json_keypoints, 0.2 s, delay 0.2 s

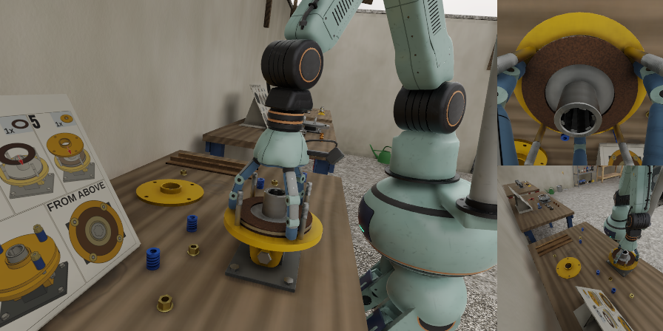R 279 315 922, -2 -1 -100, 50 86 -2, 136, tips 0 -77 147, 66 37 148, -66 38 147. Base. Camera 230 812 1145, 20 -94 -28, -97 -24 11
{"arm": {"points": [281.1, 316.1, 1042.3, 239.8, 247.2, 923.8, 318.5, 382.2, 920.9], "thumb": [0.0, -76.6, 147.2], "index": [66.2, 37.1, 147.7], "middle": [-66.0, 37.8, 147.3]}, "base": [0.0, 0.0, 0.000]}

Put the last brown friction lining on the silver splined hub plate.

{"arm": {"points": [281.1, 316.1, 1042.2, 238.1, 244.9, 923.7, 319.8, 384.9, 920.8], "thumb": [0.0, -81.7, 147.3], "index": [69.9, 40.2, 147.6], "middle": [-70.3, 40.7, 147.1]}}
